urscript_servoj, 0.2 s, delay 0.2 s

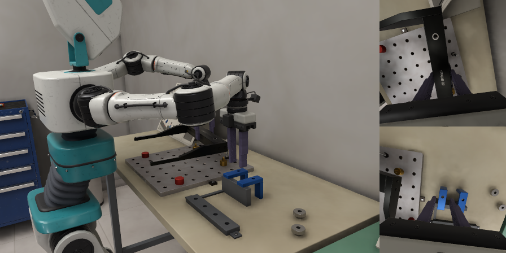R joints 100 66 -95 101 -85 93 -141, 451 -356 965, 0 0 -100, -6 -100 0, 44. L joints 109 -7 -116 56 -59 78 133, 530 -52 970, 2 0 -100, 98 -22 2, 51. Torso joints 359. Base. Camera -185 -1121 1337, 50 83 -24, 85 -53 -5
servoj([1.7446, 1.1440, -1.6575, 1.7710, -1.4890, 1.6252, -2.4572]) # right
rq_move(167) # right
servoj([1.9080, -0.1296, -2.0245, 0.9744, -1.0257, 1.3648, 2.3246]) # left
rq_move(153) # left
set_torso([0.359])
set_base([0.000, 0.000, 0.0000])

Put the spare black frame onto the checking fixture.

servoj([1.7483, 1.1479, -1.6556, 1.7780, -1.4875, 1.6288, -2.4538]) # right
servoj([1.8579, -0.1886, -2.0571, 0.8796, -1.0146, 1.3528, 2.4412]) # left
rq_move(173) # left
set_torso([0.357])
set_base([0.000, 0.000, 0.0003])
